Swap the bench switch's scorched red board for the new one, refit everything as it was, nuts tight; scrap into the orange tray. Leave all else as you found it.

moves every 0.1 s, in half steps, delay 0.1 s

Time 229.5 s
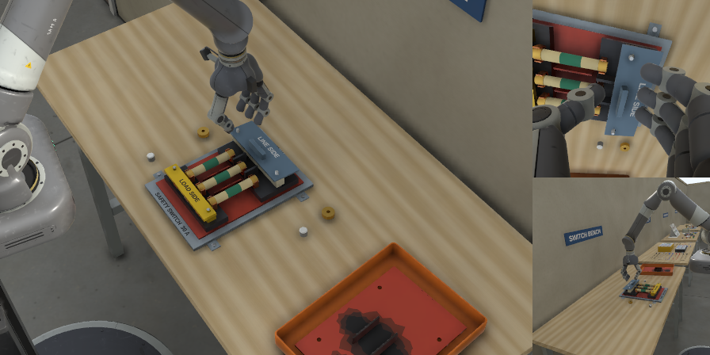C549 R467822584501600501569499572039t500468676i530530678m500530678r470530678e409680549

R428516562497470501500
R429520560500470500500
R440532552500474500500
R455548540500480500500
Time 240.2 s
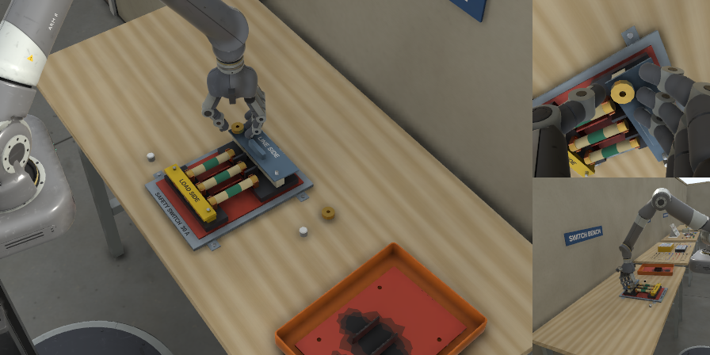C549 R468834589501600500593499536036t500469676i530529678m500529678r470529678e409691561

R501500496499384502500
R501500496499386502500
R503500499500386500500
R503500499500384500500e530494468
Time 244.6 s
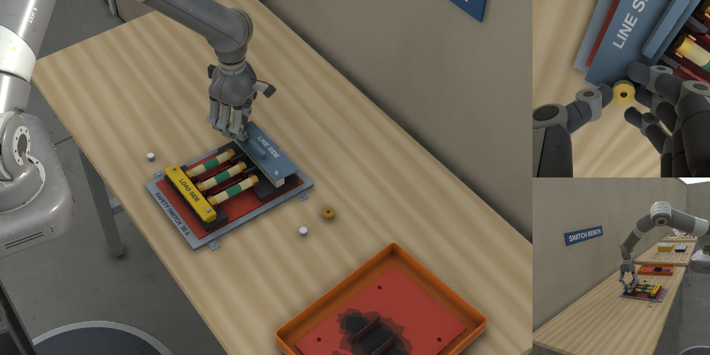C549 R469835589500600500452500412027t500477675i530516676m500527679r470516676e387711582

R498494499500416500500t500497500i500504500m500503500r500504500
R499496497500392500500t500496500i500505500m500504500r500505500
R498498499500386500500t500494500i500509501m500504499r500509501
R498498499500384500500i500509501m500501499r500509501
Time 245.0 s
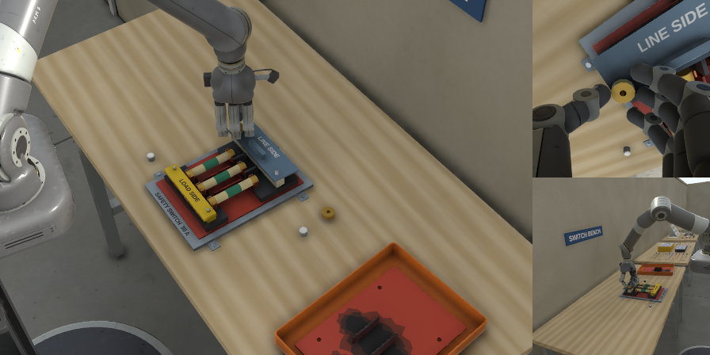C549 R469834589500600500532500405035t500473675i530523677m500531679r470523677e394702576

R498498499500384500500t500496500m500499499r500507501
R499500497500384500500t500497501i500504501r500504501
R501500498500384500500i500502501r500502501
R501500498500384500500m500499500r500502501
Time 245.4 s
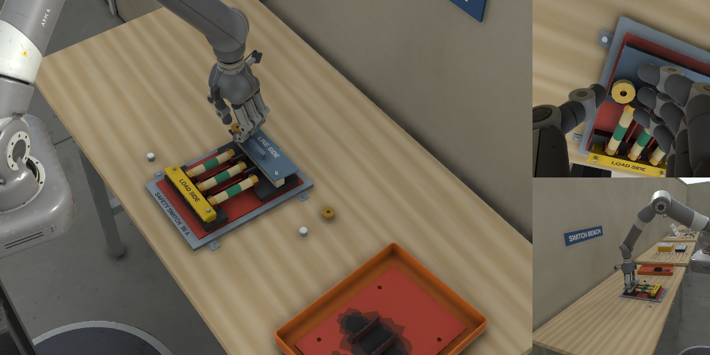C549 R468834589500600500590500456037t500469676i530528678m500530678r470528678e402694568

R499498497500384500500i500501500
R499498497500386500500e532482467
R501500498500386500500
R501502498500384500500
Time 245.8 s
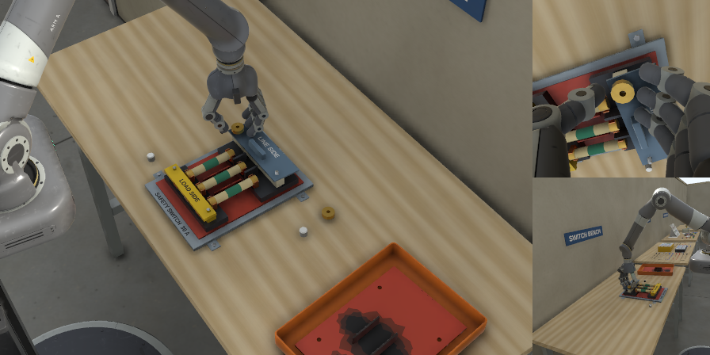C549 R468834588500600500585500552037t500469676i530529678m500529678r470529678e410690560

R501500496500384500500
R503498497500386500500
R501500498499386502500
R502500501499384502500
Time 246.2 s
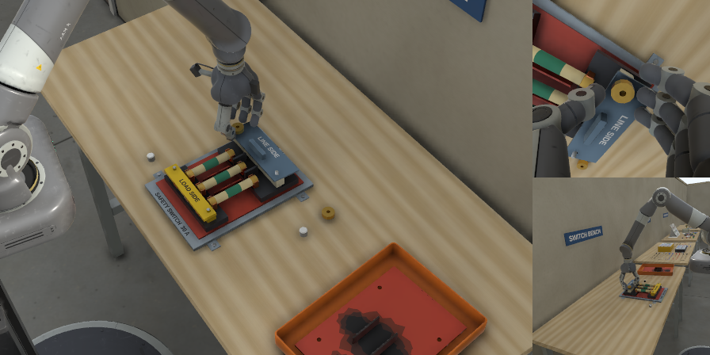C549 R469834588500600500512500599037t500469676i530529678m500529678r470529678e419688551

R504500501500384500500e527498471
R503500499500386500500
R500502500500386500500
R502502501500386500500
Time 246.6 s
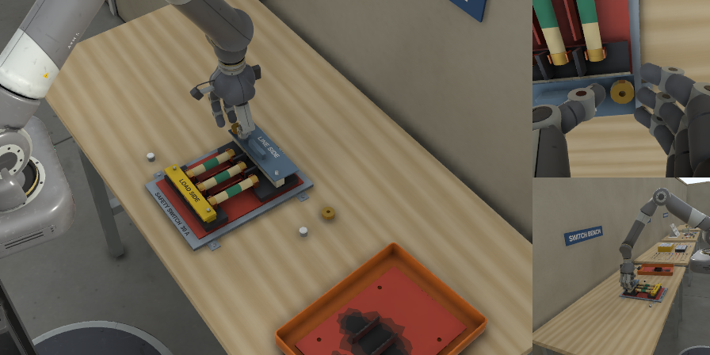C549 R469834588500600500439500579037t500469676i530529678m500529678r470529678e426688544

R502504501500386500500t500502500i500499500m500498500r500498500
R501504503500384500500t500506500i500490500m500490500r500494500
R499502502500386500500m500495500
R500502500500420500500t500506500i500495500m500495500r500494500
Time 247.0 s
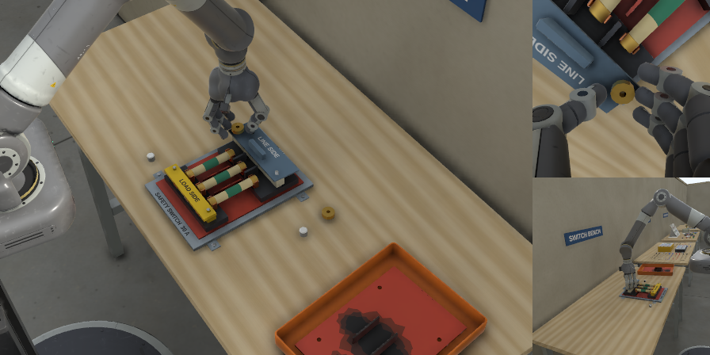C549 R469835589500600500400500494028t500473676i530521678m500525679r470524678e433690537

R503500499500468500500t500506500i500497500m500501500r500494500
Rt500502499m500497499r500499499
R500500500t500504498i500498499m500495498r500499499
Rt500506497i500496498m500492497r500498498
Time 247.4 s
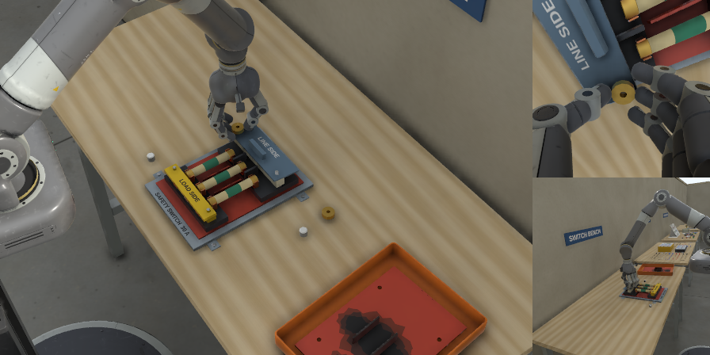C549 R469835589500600500401500487027t500476676i530520678m500526679r470521678e434690535

Ri500497499m500493498r500498499
R500500500500516500500t500503499i500499500r500499500
R500498500500560500500e481494519
R499498497500598500500t500503499
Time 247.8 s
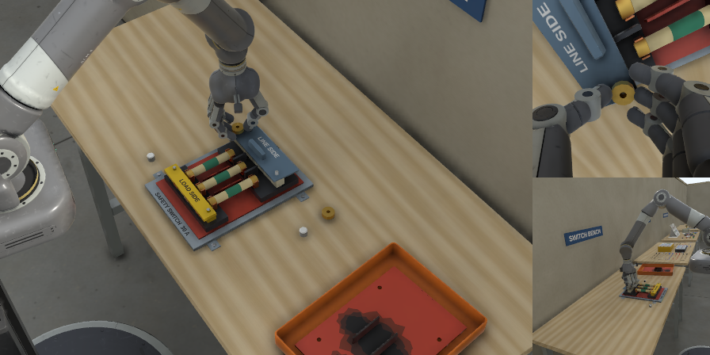C549 R469835588500600500402500519025t500477675i530517677m500525678r470520677e432690537

R499500497500614500500t500504499i500499500
R499500497500616500500t500505499m500493499r500499500
R498500499500616500500t500506498m500493498
R498500499500616500500t500507498i500498500m500492498r500498500e464496538
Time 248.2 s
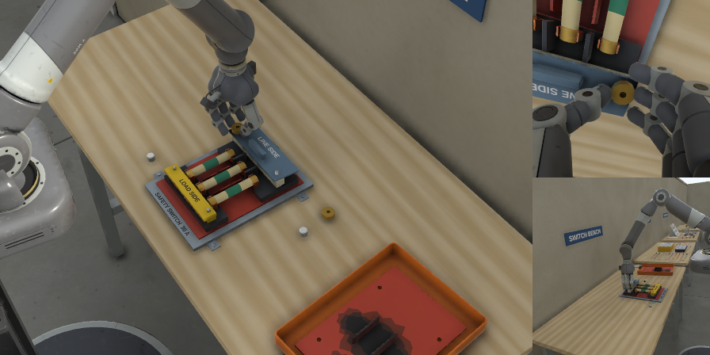C549 R469835588500600500453500588025t500477675i530517677m500525679r470519677e426689544

R498500499500616500500
R498500499500616500500t500508498m500491498r500498500
R497500501500616500500i500498499r500498499
R497500501500616500500
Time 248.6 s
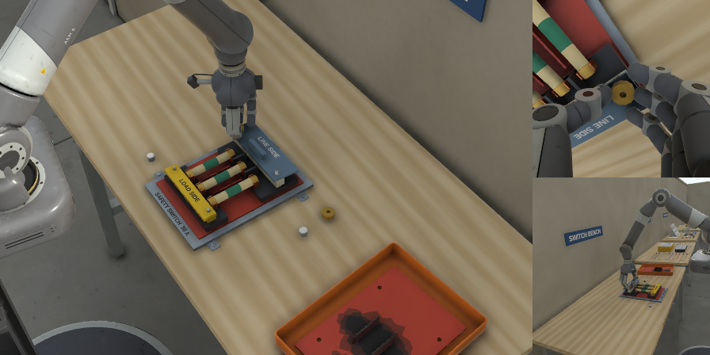C549 R469835588500600500530500596024t500477675i530515677m500525679r470517677e419689552

R497500501498614499500m500490497
R497500501498614499500t500508497
R499500504500616500500e459514541
R499500502500616500500
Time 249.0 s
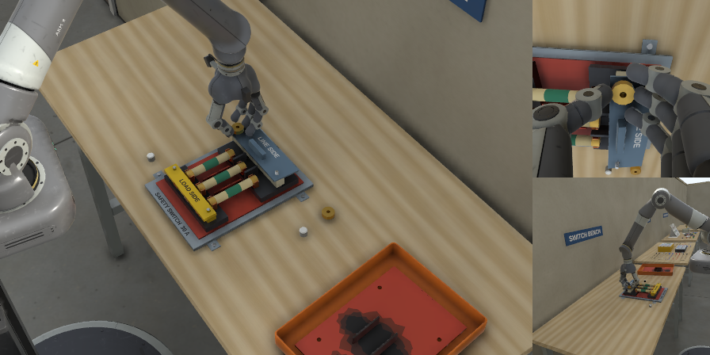C549 R468835588500600500593500537024t500478675i530514676m500525679r470516676e410691560

R499500502500616500500
R501500503501616498500
R501502503501614498500
R501500503500614500500
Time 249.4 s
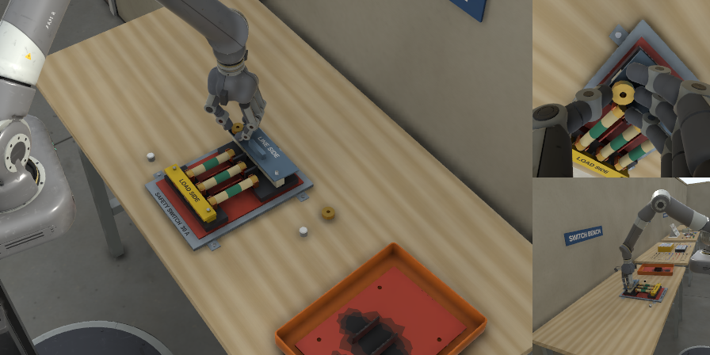C549 R468835589500600500581500441024t500478675i530514676m500525679r470516676e402696568

R502500501500616500500e458536543
R502500501500616500500
R502500501500616500500
R502502501500614500500
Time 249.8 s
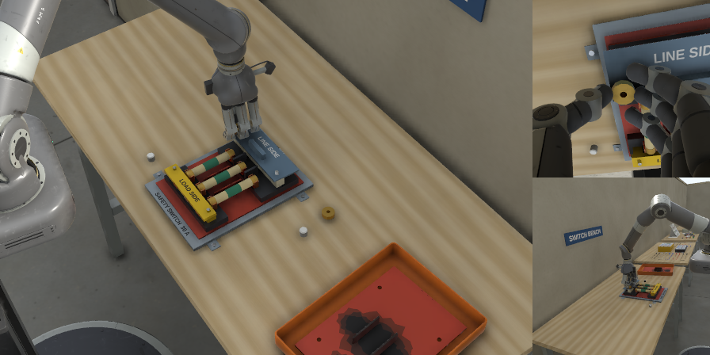C549 R469835589500600500504500400024t500478675i530514676m500525679r470516676e393704577

R503502499500612500500
R503500499500600500500t500505499m500492498
R501498498500558500500t500501500m500498500
R500498500500508500500t500499500i500501500m500501500r500501500
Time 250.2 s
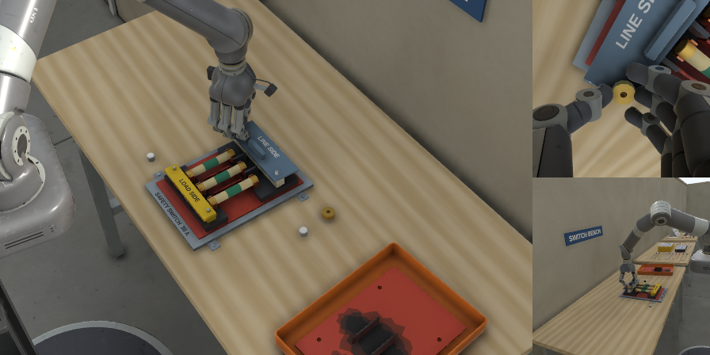C549 R469835589500600500449500414026t500477676i530514676m500526679r470516676e388711582

R498494499500450500500t500498500i500503500m500502500r500503500
R498492499500406500500t500497499i500504500m500503499r500504500
R498496499500388500500t500495499i500506500m500504499r500506500e529460472
R498498499500386500500t500494500i500511501m500504499r500508501
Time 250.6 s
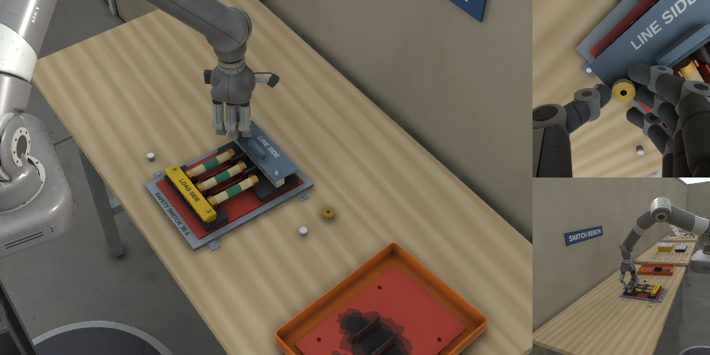C549 R469834589500600500517500401033t500474675i530519676m500530678r470521676e392704577

R498500499500384500500t500495501i500510502m500501500r500508502
R499500497500384500500t500496501i500508502m500499500
R499498497500384500500i500504501r500504501
R499498497500384500500i500502500
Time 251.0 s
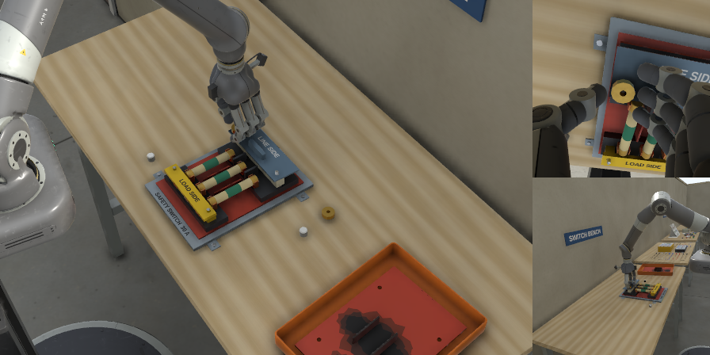C549 R468834589500600500582500442037t500470676i530528678m500530678r470528678e400696569

R499500497500386500500
R501500498500386500500
R501500498499384502500e534484467
R501498498499384502500
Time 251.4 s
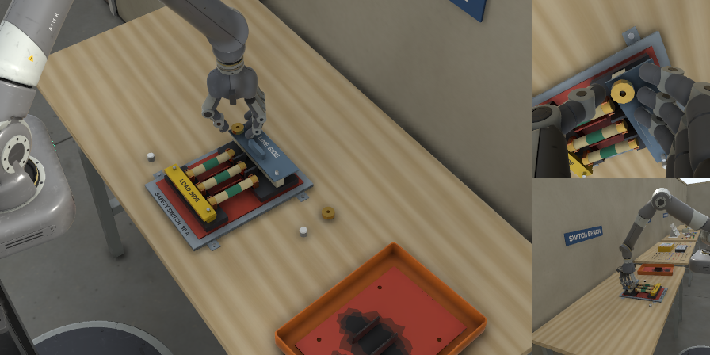C549 R468834588500600500592500539037t500469676i530529678m500530678r470529678e409691561

R501500498500386500500
R501500498500386500500
R501500498500384500500
R503500499500384500500
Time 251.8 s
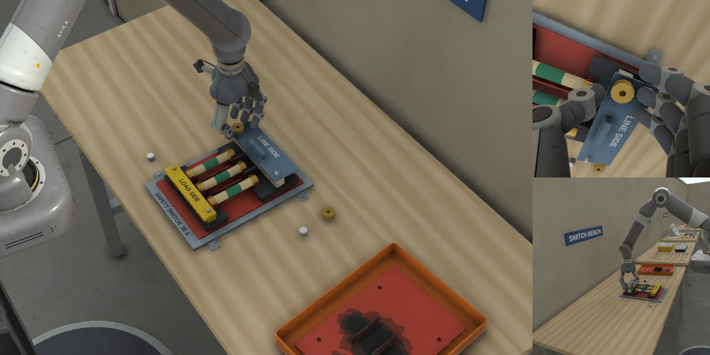C549 R469834588500600500528500596037t500469676i530529678m500530678r470529678e417688553

R503500499500386500500
R503498499500386500500
R502500501500384500500e529502470
R502502501499384502500
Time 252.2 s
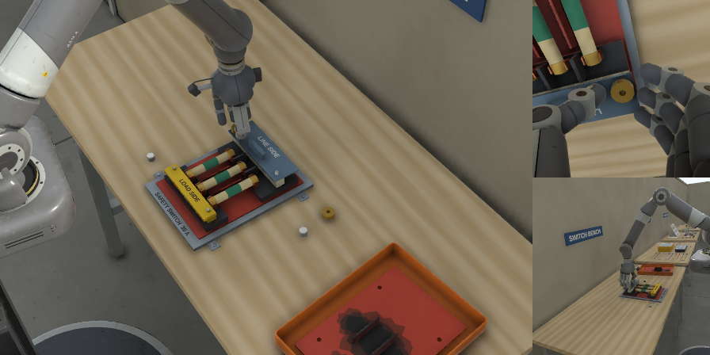C549 R469834588501600500451500587037t500469676i530529678m500530678r470529678e424688545

R501504503499386502500
R502504501500386500500t500504500i500496500m500495500r500496500
R500504500500384500500t500505500i500495500m500494500r500495500
R499502502500394500500m500494500r500495500
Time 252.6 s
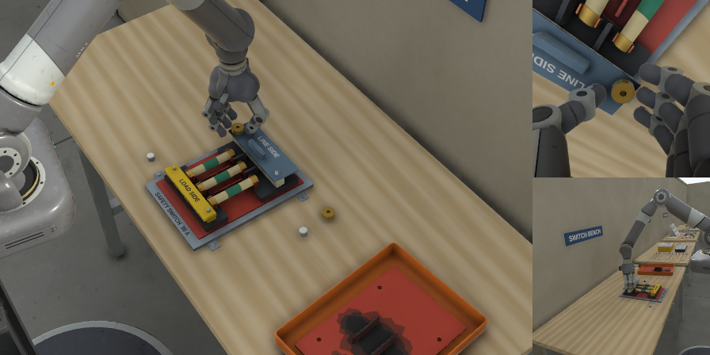C549 R469835588500600500400500507030t500472676i530525678m500526678r470525678e432690538

R501500503500434500500t500505500i500495500m500494500r500495500
R500500500t500505500i500495500m500499499r500495500
Rt500505500i500495500m500499499r500495500
Rt500502499i500500499m500496498r500500499
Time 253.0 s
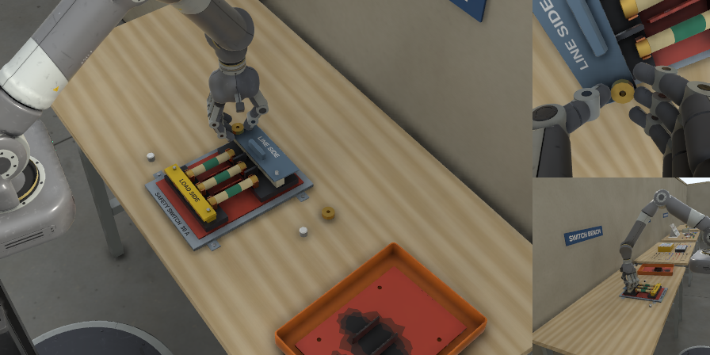C549 R469835589500600500401500488027t500476676i530520678m500526679r470521678e434690536

Rt500505498i500500499m500494498r500499499
Rt500507497i500499499m500492498r500498499
hold
R499500497t500508497i500497499m500491498r500497499
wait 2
R499500497500508500500i500499500
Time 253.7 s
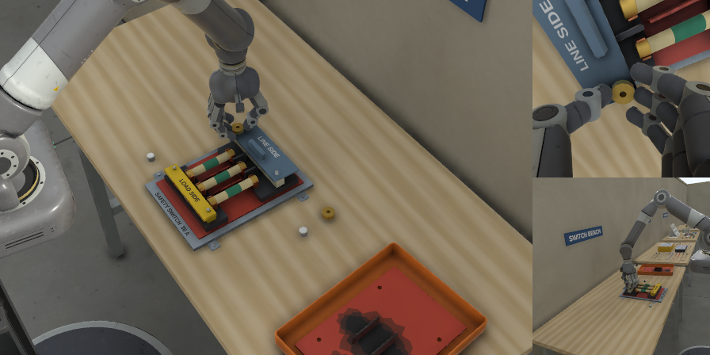C549 R469835589500600500401500488025t500477675i530518676m500525678r470517676e434690536

R499500497500548500500e483494518
R499500497500594500500
R497500497500614500500
R497500497500616500500
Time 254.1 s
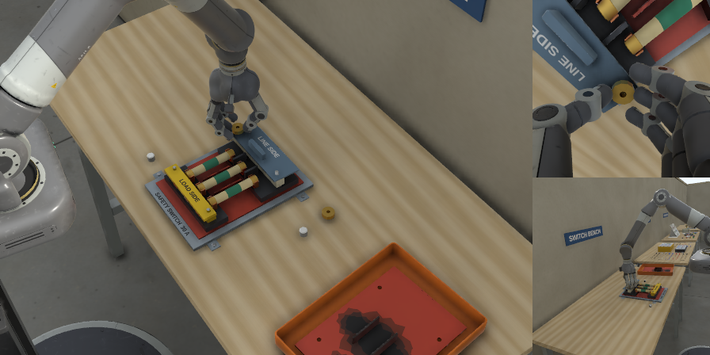C549 R469835588500600500407500536024t500477675i530517676m500525678r470517676e429689540

R497502497500616500500
R496502499500616500500
R496500499500616500500e463500540
R496500499500616500500
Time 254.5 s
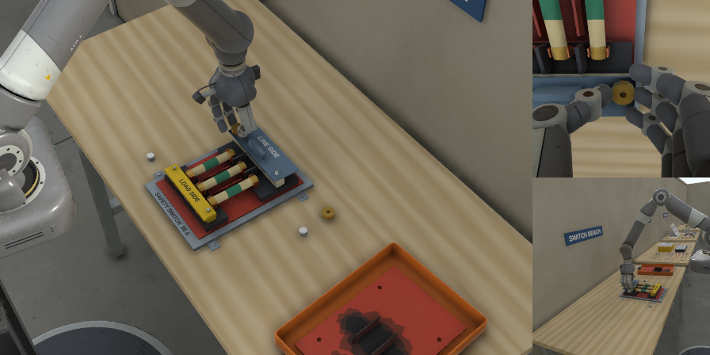C549 R469835588500600500469500595024t500478675i530517676m500525678r470517676e422688548

R496500501500616500500
R497502501500616500500
R497502501500616500500
R497500501500616500500
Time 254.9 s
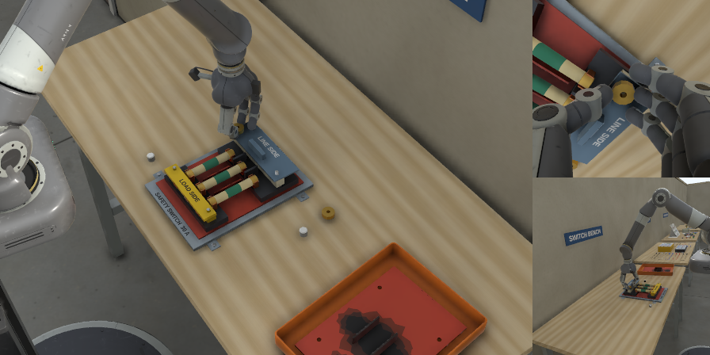C549 R469835588500600500556500583024t500478675i530517676m500525679r470517676e415689556

R497500501500616500500
R499502502500616500500e458518543
R499502502500616500500
R499500502500614500500
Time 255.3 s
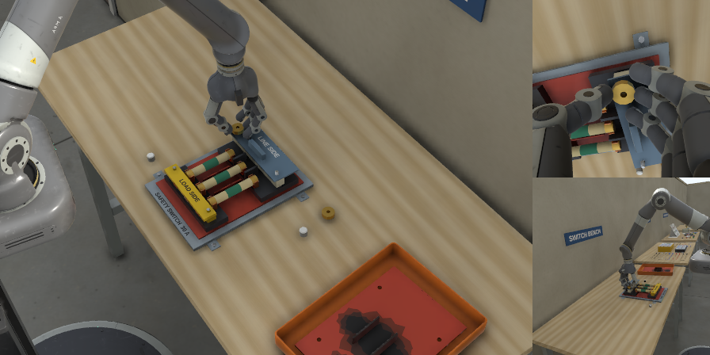C549 R468835588500600500600500508024t500478675i530517676m500525679r470517676e406693564

R502502501500614500500
R502502501500616500500
R502500501500616500500
R502502501500616500500e459538541
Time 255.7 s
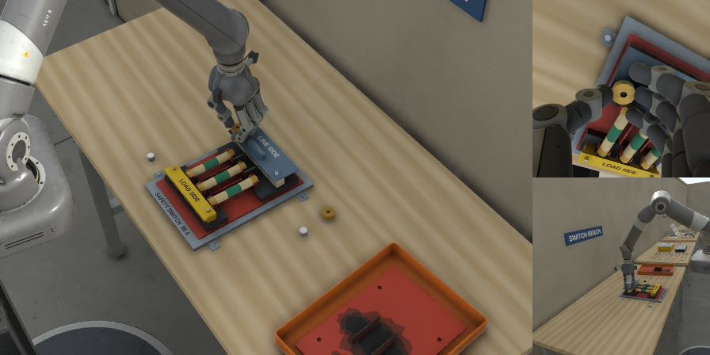C549 R468835589500600500569500428024t500478675i530517676m500526679r470517676e398699572

R501502498500616500500
R501502498500614500500
R503502499500612500500
R501502498500606500500t500505499m500492498
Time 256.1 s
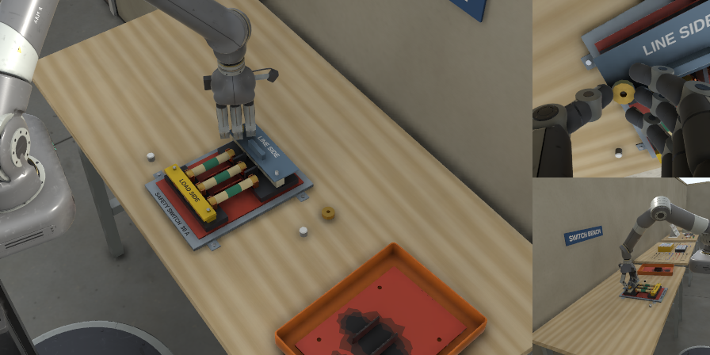C549 R469835589500600500487500401024t500478675i530517676m500525679r470517676e390707580

R501500498500568500500t500502499m500497499
R499498497499518502500t500499500i500501500m500501500r500501500
R499496497499460502500t500498500i500502500m500502500r500502500
R498494499500412500500t500497500i500504500m500503500r500504500
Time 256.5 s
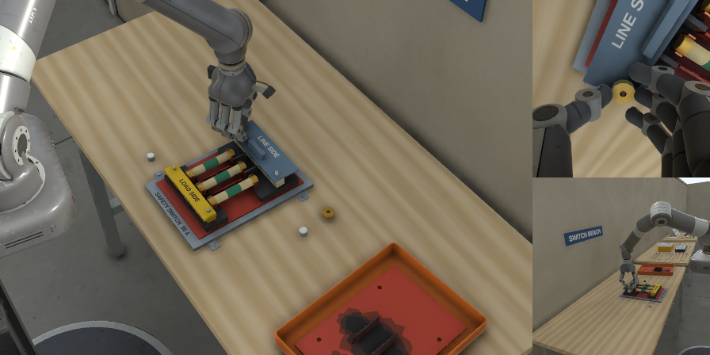C549 R469835589500600500461500408027t500476675i530518676m500527679r470518676e389709581

R498494499500390500500t500496500i500505500m500505500r500505500e524460472
R498496499500386500500t500495500i500508501r500508501
R498500499500386500500t500495500i500507501m500501499r500507501
R498500499500386500500i500506501r500506501
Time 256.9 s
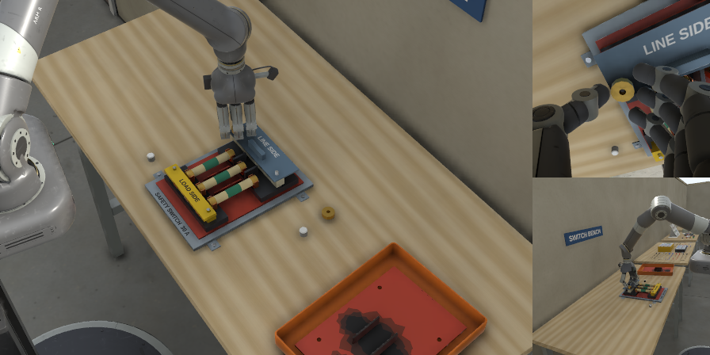C549 R468834589500600500544500410036t500472675i530525677m500531679r470525677e396700574

R499498497500386500500t500497501
R499498497500386500500i500502501m500499500r500502501
R501500498500386500500
R501500498500388500500
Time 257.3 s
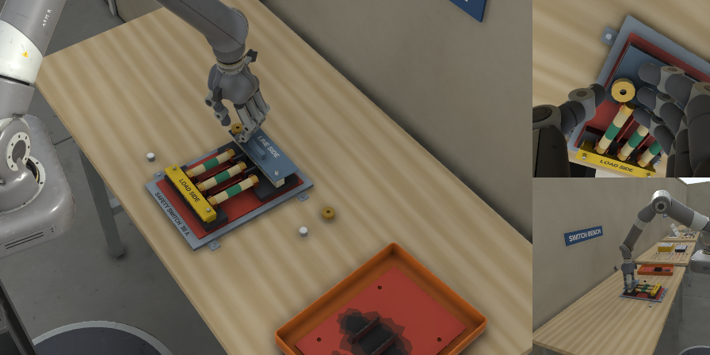C549 R468834588500600500594500467037t500469676i530529678m500529678r470528678e404693566

R501498498500388500500e534482467
R499500497500386500500
R499500497499386502500
R501500496499388502500
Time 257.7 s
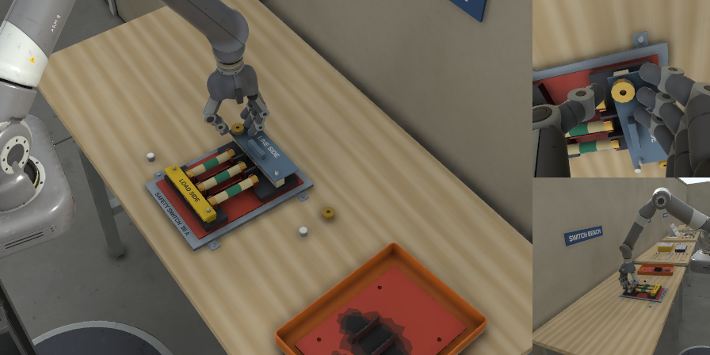C549 R468834588500600500586500552037t500468676i530529678m500529678r470529678e412689558

R505500497500388500500
R503500499500388500500
R500498500500388500500e530496468
R502498501500386500500
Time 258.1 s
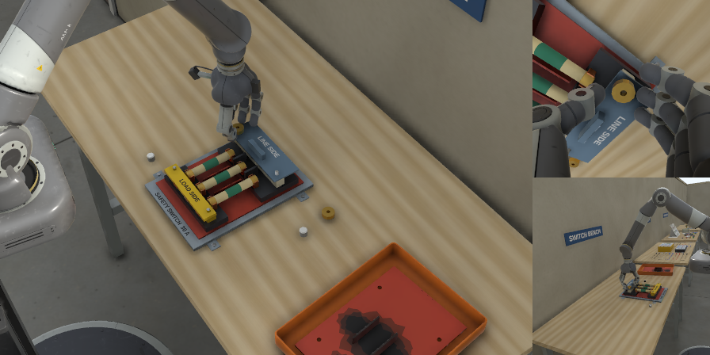C549 R469834588500600500515500599037t500468676i530529678m500529678r470529678e420688550

R502500501499386502500
R503500499499388502500
R502502501500388500500
R501502503500388500500e526504473
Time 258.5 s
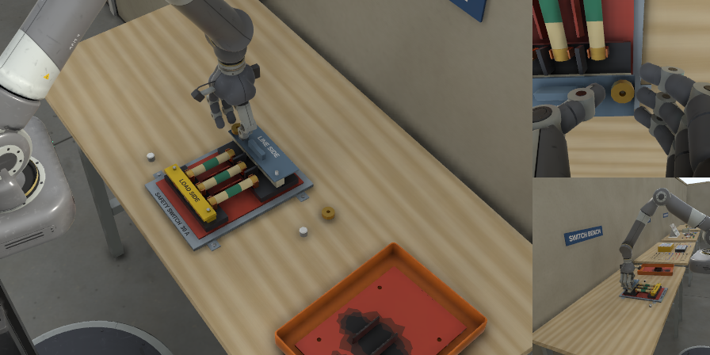C549 R469834588500600500433500575037t500468676i530529678m500529678r470529678e427688542

R501504503500388500500
R501504503500386500500t500504500i500497500m500497500r500496500
R500504500500388500500t500506500i500495500m500490500r500495500
R500502500500392500500i500495500m500495500r500495500
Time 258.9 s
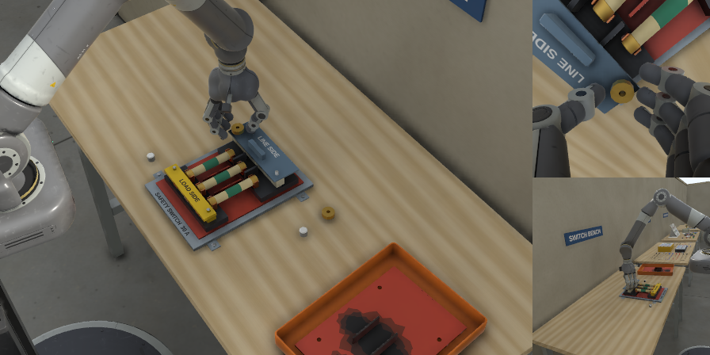C549 R469835588500600500401500486032t500471676i530527678m500526678r470526678e434690536

R499500502500430500500t500506500i500495500m500499500r500495500
R502500501500476500500t500506500i500495500r500495500
Rt500501500i500499500m500498500r500499500
Rt500503498i500499499m500495499r500499499
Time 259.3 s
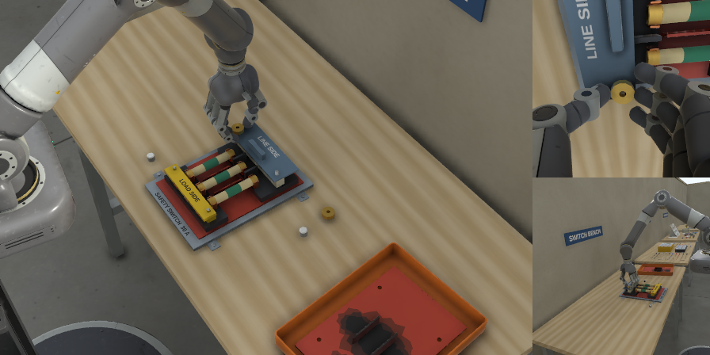C549 R469835589501600500411500455027t500476676i530522678m500526679r470521678e436691533

R498500499500508500500t500506497i500498499m500493498r500498499
R499500497500546500500t500511495i500495498m500491497r500495498
R499500497502590501500t500513495m500491497r500495498e476492526
R499500497500610500500i500495499m500490498r500495499
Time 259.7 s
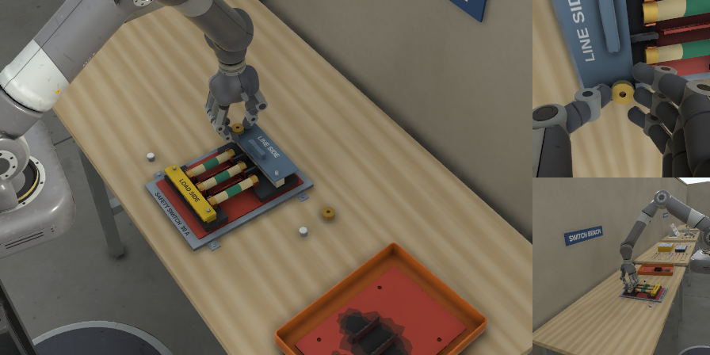C549 R469835588500600500402500479024t500477675i530519677m500525678r470519677e433690536

R499500497500614500500t500512496m500489497
R497500497500616500500
R496500499500616500500m500487497
R496500499500616500500i500499500r500499500
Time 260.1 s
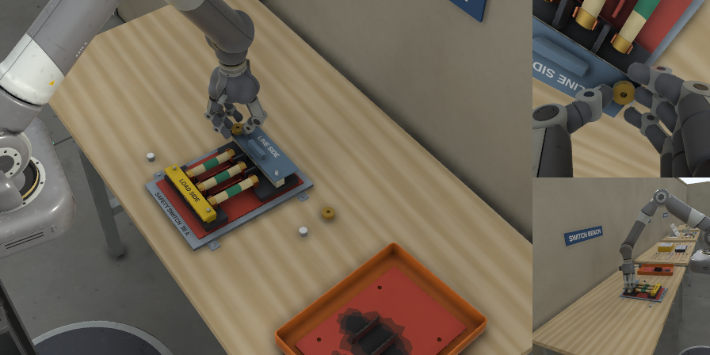C549 R469835588500600500429500570023t500479675i530515676m500526679r470515676e427689543

R496500499500616500500e466498539
R496500501500614500500t500512496m500487496
R496500501500614500500
R497500501500614500500
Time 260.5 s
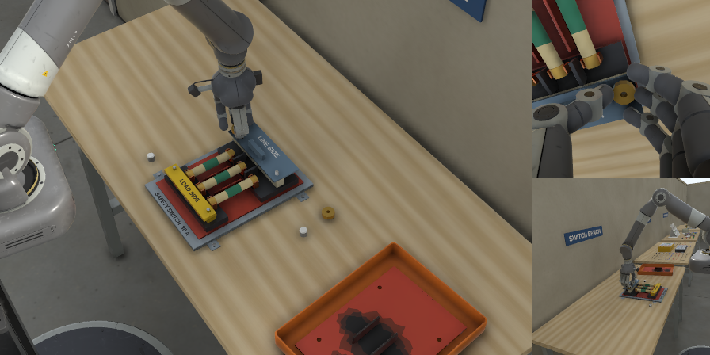C549 R469835588500600500498500600023t500479675i530514676m500526679r470514676e420688550

R497502501500614500500
R497502503500614500500i500499500m500485496r500499500e461510542
R499500504500614500500
R499500502500614500500
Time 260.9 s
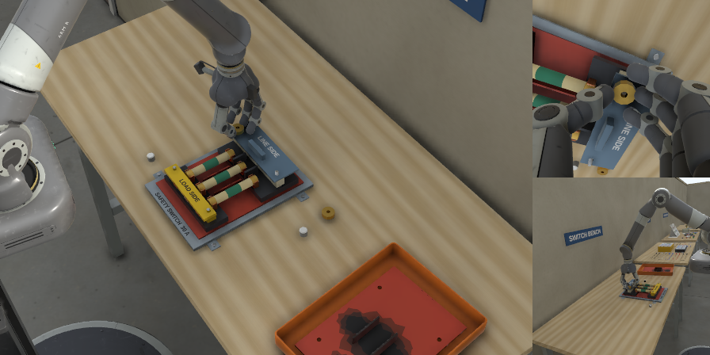C549 R468835588500600500577500564023t500479675i530514676m500526679r470514676e412690559

R499502502500614500500
R501502503500614500500
R501500503500614500500
R502502501500614500500
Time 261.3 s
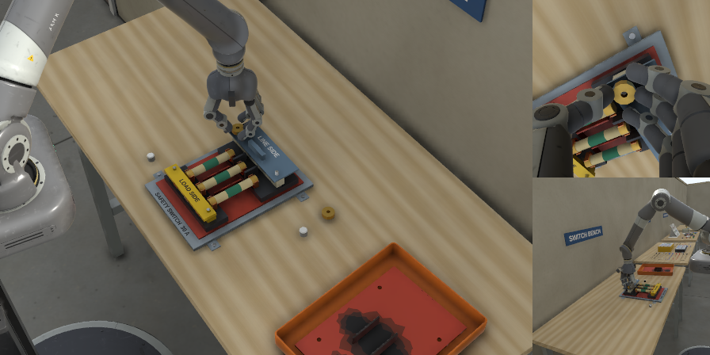C549 R468835589500600500596500471023t500480675i530514676m500526679r470513676e404694567

R502502501500614500500e458534543
R503502499498614499500
R503502499498614499500
R503502499500614500500
